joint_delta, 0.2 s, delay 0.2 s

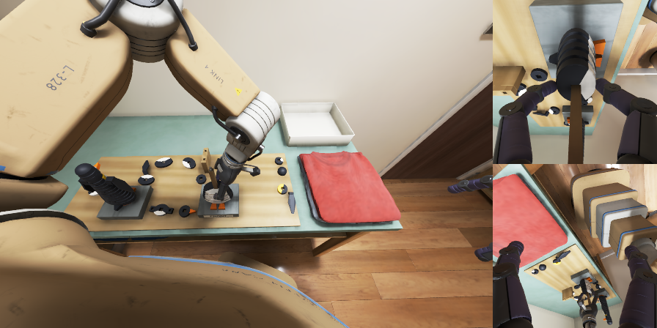R joints 134 54 -116 108 -84 40 -26, 333 -319 1064, -10 26 -96, -97 17 15, 126, tips 0 -74 146, 0 74 147. L joints 118 -4 -133 108 -62 26 -147, 310 203 899, -12 38 -92, -93 -37 -3, 47, tips 0 34 145, 0 -30 146. Torso joints 496. Base. Head 20 52. Camera 92 24 1358, 58 21 -79, 34 -94 0

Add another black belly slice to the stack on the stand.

L500501500502500499501519t500508501i500489500 B500500500 E499500
